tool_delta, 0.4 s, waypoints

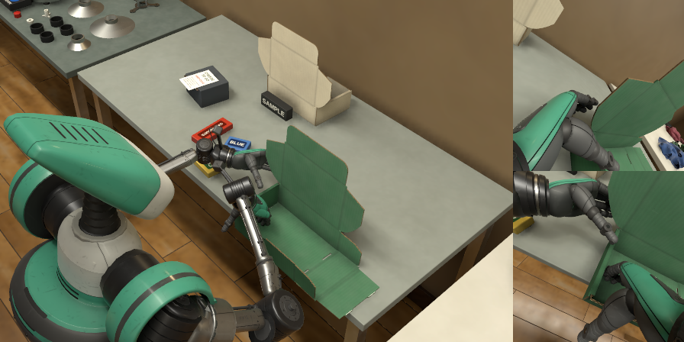R -30 1251 1150, -34 94 4, 74 24 62, 96, tips 15 -12 123, 22 106 124, 3 105 125, -13 106 122, -28 103 103. L 64 1184 1265, 63 15 -76, -77 0 -63, 96, tips 15 12 123, 21 -105 124, 4 -106 125, -13 -106 122, -28 -104 102. Base. Camera 2066, 1 68 73, 100 -1 0

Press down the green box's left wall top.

R498498508504500501499t500500500i501496501m498498501r500499500l500502498 L490499545501500500500t500500500i500500500m500500500r500500500l500500500
